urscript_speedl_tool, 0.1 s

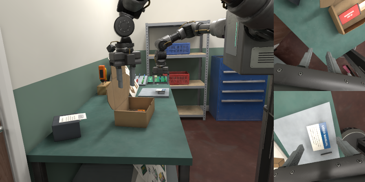R 171 312 1469, 0 100 0, 98 0 -22, 96. L -46 155 732, -1 100 1, 85 0 52, 40. Base. Camera 396, -1 24 97, 100 4 0

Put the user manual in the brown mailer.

speedl(in_tool([-0.004, -0.001, 0.185, 0.02, -0.04, 0.04]), a=5) # right
rq_move(32) # right
speedl(in_tool([0.000, 0.000, 0.000, 0.00, 0.00, 0.00]), a=5) # left
rq_move(162) # left
set_base([0.000, 0.000, 0.00])
